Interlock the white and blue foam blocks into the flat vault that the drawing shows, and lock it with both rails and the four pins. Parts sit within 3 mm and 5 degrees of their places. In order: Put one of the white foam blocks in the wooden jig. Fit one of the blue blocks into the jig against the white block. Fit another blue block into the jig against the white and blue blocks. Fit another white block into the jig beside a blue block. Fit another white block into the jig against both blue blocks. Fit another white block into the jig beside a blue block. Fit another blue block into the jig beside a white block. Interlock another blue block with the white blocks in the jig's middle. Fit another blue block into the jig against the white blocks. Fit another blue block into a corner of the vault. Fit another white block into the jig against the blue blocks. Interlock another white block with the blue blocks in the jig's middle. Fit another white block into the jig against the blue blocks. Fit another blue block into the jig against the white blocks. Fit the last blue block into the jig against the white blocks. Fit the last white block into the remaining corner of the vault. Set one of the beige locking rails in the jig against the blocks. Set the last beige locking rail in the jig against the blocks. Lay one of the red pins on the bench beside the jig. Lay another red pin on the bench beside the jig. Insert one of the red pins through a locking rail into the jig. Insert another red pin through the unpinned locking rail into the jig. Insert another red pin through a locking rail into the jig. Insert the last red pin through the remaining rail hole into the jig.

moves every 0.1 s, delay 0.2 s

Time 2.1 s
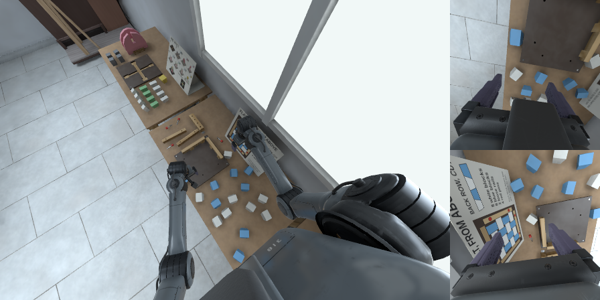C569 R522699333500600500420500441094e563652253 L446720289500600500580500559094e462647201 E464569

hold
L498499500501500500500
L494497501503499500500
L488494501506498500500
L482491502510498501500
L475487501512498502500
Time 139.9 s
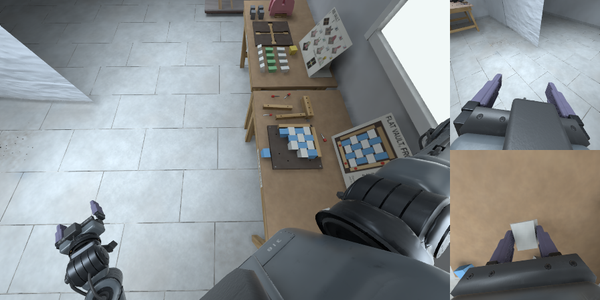C569 R633712240500600500596500529047e642581288 L372645244428544555566517573094e452642136 E464569

R479500562500505500500
R479500561499504500500
R480500561499504500500
R480500562500504500500
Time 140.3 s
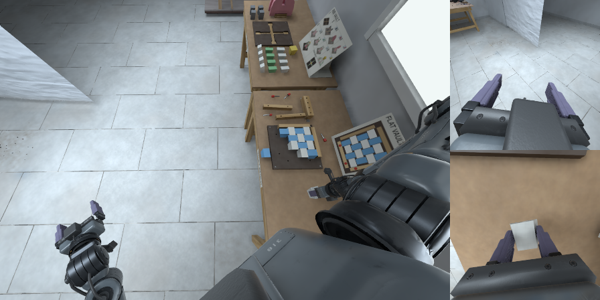C569 R622712271500600500598500521047e636572298 L372645244428544555566517573094e452642136 E464569

R479500562500504500500
R479500562500504500500
R479500561500505500500
R480500561500505499500
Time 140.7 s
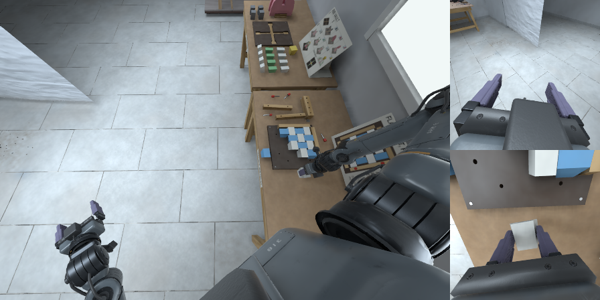C569 R613712299500600500599500515047e634569301 L372645244428544555566517573094e452642136 E464569

R479500561500504499500
R479500561500504500500
R480500560500504500500
R482501552500503499500
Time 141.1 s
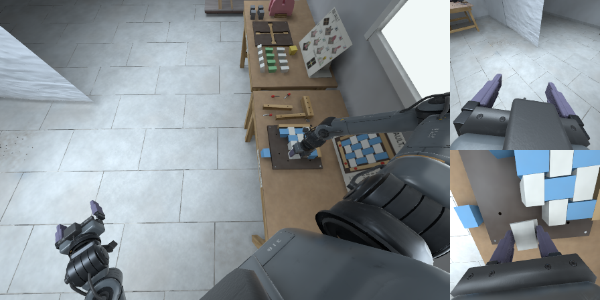C569 R605712323500600500600500509047e634579299 L372645244428544555566517573094e452642136 E464569

R485501543500503499500
R490505528
R496508514
R499507505
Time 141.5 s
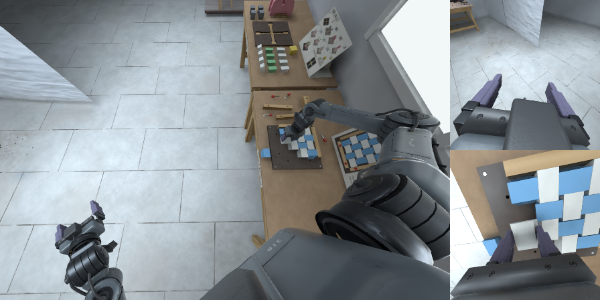C569 R595712349500600499600500502047e627598300 L372645244428544555566517573094e452642136 E464569

R500503502501501500500
hold
R500500500500500500500
R500500500
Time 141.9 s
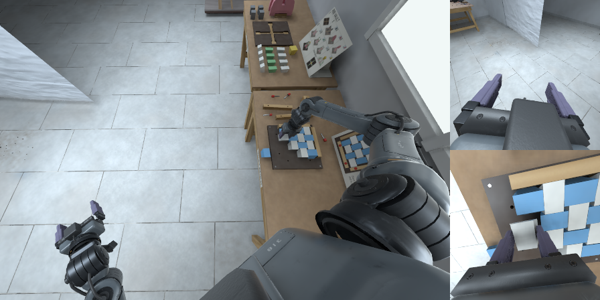C569 R594714353500600500600500501047e624602301 L372645244428544555566517573094e452642136 E464569

hold
R500501500
R500506500
R500512500
R500517500
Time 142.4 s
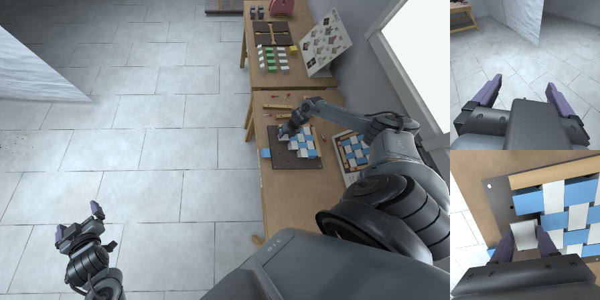C569 R594714353500600500600500501047e624602301 L372645244428544555566517573094e452642136 E464569

R500519500
R500516501
R500510502500500500515
R500504502501500500508
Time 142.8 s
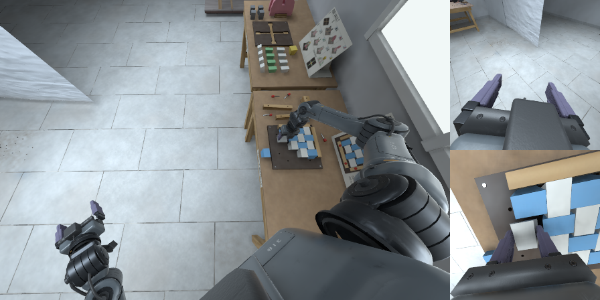C569 R594720353500600500600500501047e621607301 L372645244428544555566517573094e452642136 E464569

hold
hold
R500499500500500498500
R500496501500500491500
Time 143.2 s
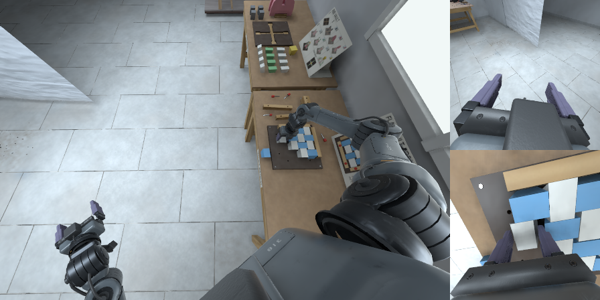C569 R594724354500600500600500501059e619609301 L372645244428544555566517573094e452642136 E464569

R500493501500500484500
R500492500500500483500
R503494500500500486500
R510497500500500492500
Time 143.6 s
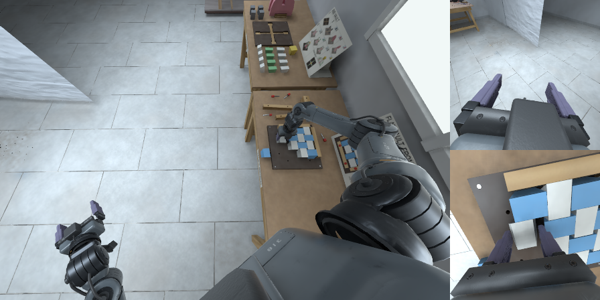C569 R594722354513599500599487501055e617610302 L372645244428544555566517573094e452642136 E464569

R516499500
R514499501500500499500
R508499500
R502493499
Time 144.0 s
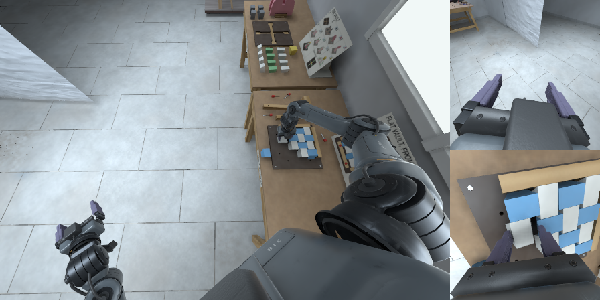C569 R598721354525597501597475501055e615610304 L372645244428544555566517573094e453642136 E464569

R499486496500500500508
R498486487500499501500
R497492475499498501500
R495497459499498501500
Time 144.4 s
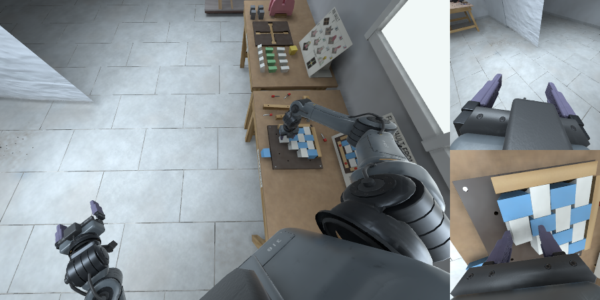C569 R600717353526597501597474502055e617608304 L372645244428544555566517573094e453642136 E464569

R493499447499497502500
R493500439499496503500
R493501437499496503500
R492500436499496503500
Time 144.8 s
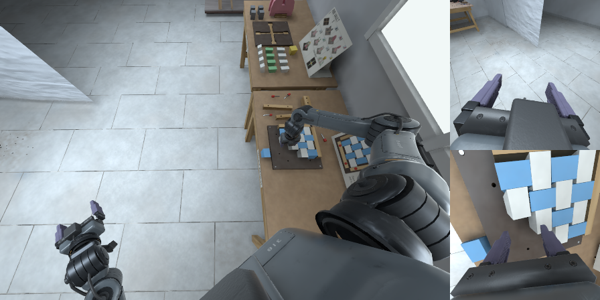C569 R597715337524597501597476505063e626601300 L372645244428544555566517573094e452642136 E464569

R491500436499497504500
R492500436499497504500
R493500437499496503500
R492500436499496503500
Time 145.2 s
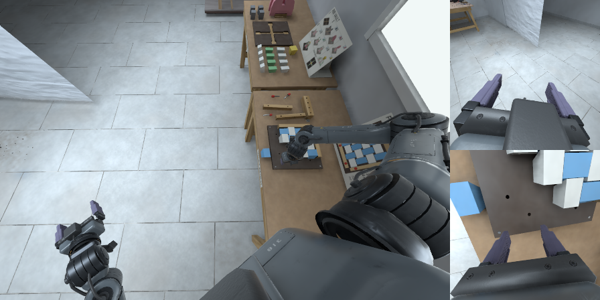C569 R594715309519598501597481511063e633593296 L372645244428544555566517573094e452642136 E464569

R492500436500496503500
R493500436500496503500
R493500436499496503500
R492500436499496503500
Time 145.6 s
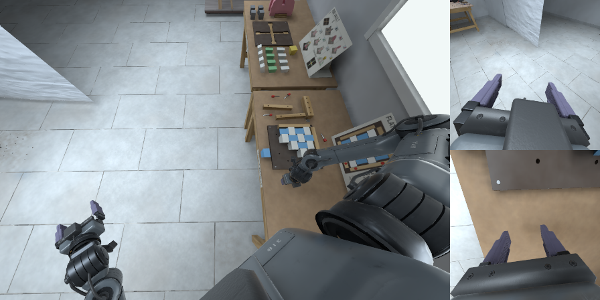C569 R591715284515599501597485516063e636592293 L372645244428544555566517573094e452642136 E464569

R491500436499496503500
R492500437499497503500
R492500439500497503500
R493500439500496503500
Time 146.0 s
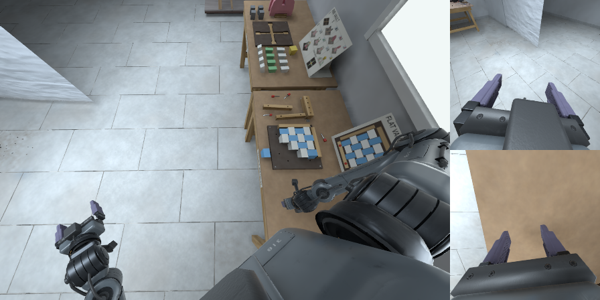C569 R587715252511599501597489523063e638598284 L372645244428544555566517573094e452642136 E464569

R493500438500496503500
R492500438501496503500
R492501437501496503500e491530443
R492501437500496503500
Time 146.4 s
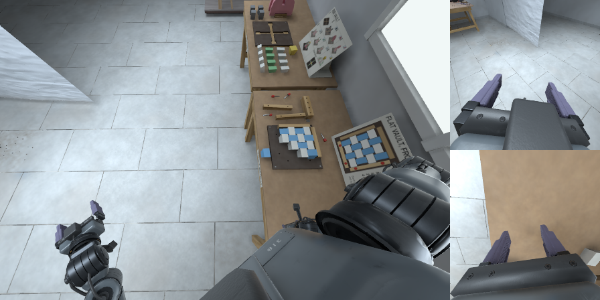C569 R584714224507600500596494528063e638611267 L372645244428544555566517573094e452642136 E464569

R492500438500496503500
R492502443500497503500
R493505450500497502500
R495508465
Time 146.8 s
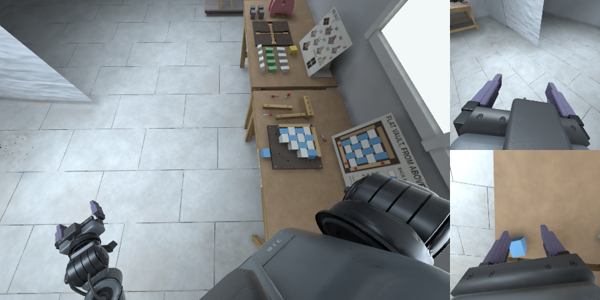C569 R581714200503600500594498533063e634622243 L372645244428544555566517573094e452642136 E464569

R497511481
R499509492
hold
R500501499500500501500
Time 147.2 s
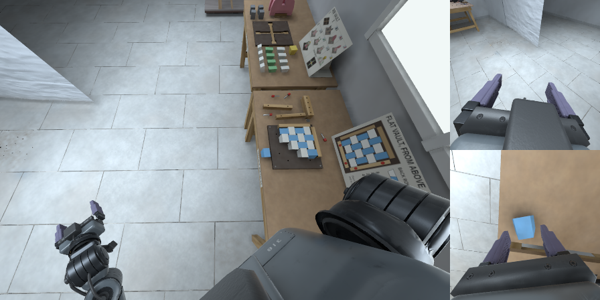C569 R579717181500600500593500537063e629625231 L372645243428544555566517573094e452642136 E464569

hold
hold
hold
R500505500
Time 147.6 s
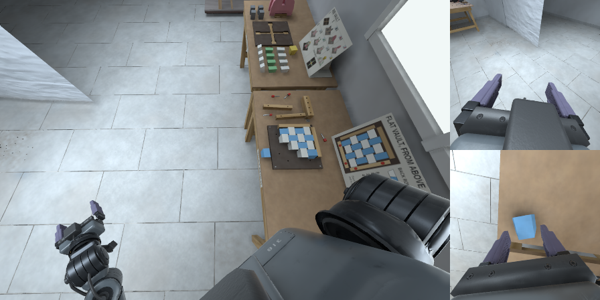C569 R579719179500600500593500537063e628626230 L372645244428544555566517573094e452642136 E464569

R500510500
R499515500
R499519500
R499516500500500499500
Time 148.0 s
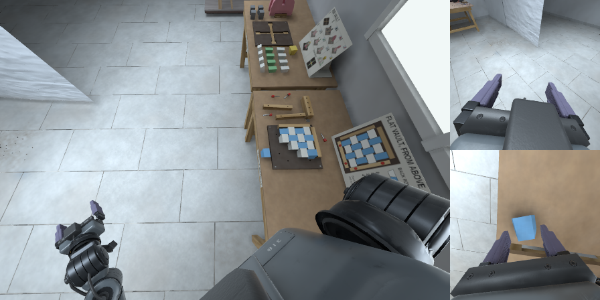C569 R579721179500600500593500537063e628626230 L372645244428544555566517573094e452642136 E464569

R500510500499500499460
R500506500499500500460
R500504501500500500460
hold
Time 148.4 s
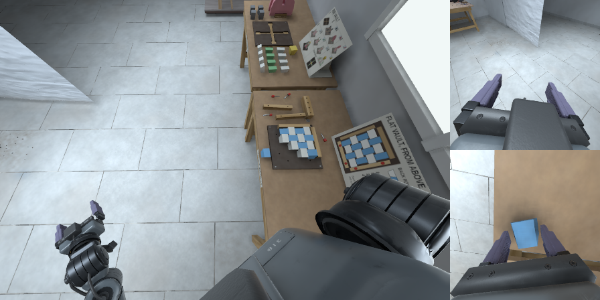C569 R578727179500600500593500537063e626628230 L372645244428544555566517573094e452642136 E464569

R499500500500500500460
R500500500500500500490
R500500500500500500490
R500500500500500500490
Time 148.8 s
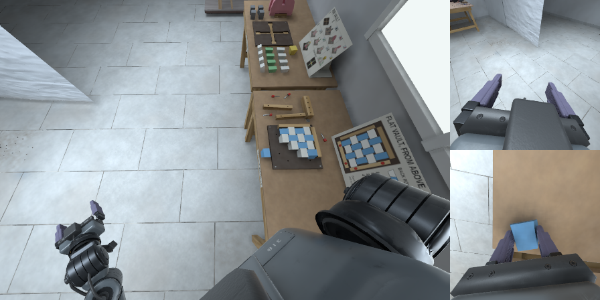C569 R578729179500600500593500537047e626628230 L372645244428544555566517573094e452642136 E464569

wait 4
R500491500
R501481500
R502470501
R501464504501502501500
R502469515501506500500
